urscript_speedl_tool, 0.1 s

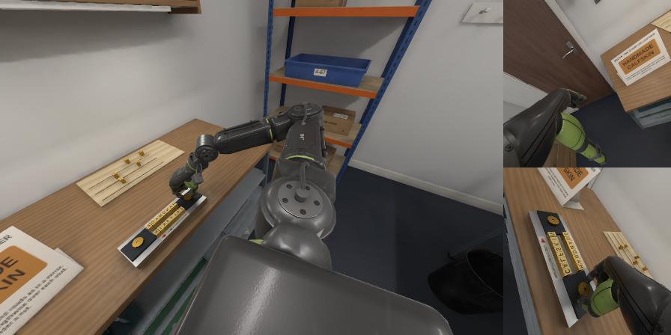R -234 489 383, 1 100 0, -100 1 -9, 13, tips 15 28 124, 15 66 125, 6 45 63, -10 42 56, -22 42 51. L -429 192 -301, 0 100 0, 94 0 -34, 96, tips 15 12 123, 21 -106 124, 4 -106 125, -13 -107 122, -28 -104 102. Base. Head -70 42. Camera 536, 0 67 74, 100 0 0

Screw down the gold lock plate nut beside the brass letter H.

speedl(in_tool([0.012, 0.006, 0.000, -0.02, 0.01, 1.38]), a=5) # right
rq_move(255) # right
set_thumb([0.000, 0.000, 0.000]) # right
set_index([0.000, 0.000, 0.000]) # right
set_middle([0.000, 0.000, 0.000]) # right
set_ring([0.000, 0.000, 0.000]) # right
set_little([0.000, 0.000, 0.000]) # right
speedl(in_tool([0.000, 0.000, 0.000, 0.00, 0.00, 0.00]), a=5) # left
rq_move(0) # left
set_thumb([0.000, 0.000, 0.000]) # left
set_index([0.000, 0.000, 0.000]) # left
set_middle([0.000, 0.000, 0.000]) # left
set_ring([0.000, 0.000, 0.000]) # left
set_little([0.000, 0.000, 0.000]) # left
set_base([0.000, 0.000, 0.00])
set_head([0.00, 0.00])
